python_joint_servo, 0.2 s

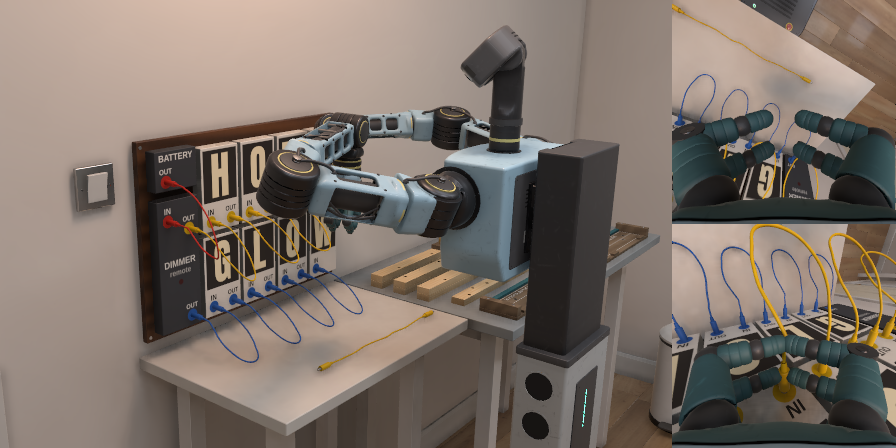R joints 103 13 -100 66 122 -64 -41, 556 62 261, 4 50 -87, 1 87 50, 0, tips 19 -4 106, 19 5 107, -19 10 106, -19 -10 106. L joints 113 63 -88 138 111 -97 12, 315 184 279, 5 1 -100, -43 90 -1, 18, tips 19 17 109, 19 -17 108, -19 -17 109, -19 17 109. Torso joints 703. Base. Camera -667 1423 741, 61 -75 -27, -78 -63 1
right.servo_j([1.805, 0.231, -1.746, 1.160, 2.136, -1.121, -0.716])
right.gripper.move(0.000)
right.move_thumb(0.019, -0.004, 0.106)
right.move_index(0.019, 0.005, 0.107)
right.move_middle(-0.019, 0.010, 0.106)
right.move_ring(-0.019, -0.010, 0.106)
left.servo_j([1.966, 1.099, -1.531, 2.404, 1.936, -1.693, 0.207])
left.gripper.move(0.018)
left.move_thumb(0.019, 0.017, 0.109)
left.move_index(0.019, -0.017, 0.108)
left.move_middle(-0.019, -0.017, 0.109)
left.move_ring(-0.019, 0.017, 0.109)
torso.move(0.703)
base.move(0.000, 0.000, 0.000)

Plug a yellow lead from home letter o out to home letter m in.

right.servo_j([1.789, 0.202, -1.741, 1.084, 2.129, -1.129, -0.754])
right.move_thumb(0.019, 0.008, 0.095)
right.move_index(0.019, -0.013, 0.086)
right.move_middle(-0.019, -0.010, 0.087)
right.move_ring(-0.019, 0.009, 0.087)
left.servo_j([1.961, 1.095, -1.535, 2.395, 1.931, -1.692, 0.200])
left.move_index(0.019, -0.017, 0.109)
